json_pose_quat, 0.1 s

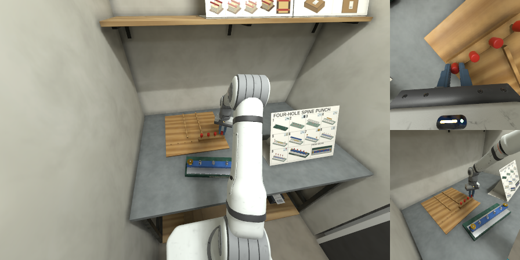R 635 -154 66, 0 0 -100, 52 86 0, 17. Base. Camera 6 136 692, 73 -13 -67, -17 -98 0
{"arm": {"position": [0.635, -0.154, 0.066], "rotation": [0.001, -0.268, -0.963, 0.000], "gripper": 0.017}, "base": [0.000, 0.000, 0.000]}

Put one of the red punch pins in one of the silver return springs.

{"arm": {"position": [0.635, -0.154, 0.072], "gripper": 0.008}}
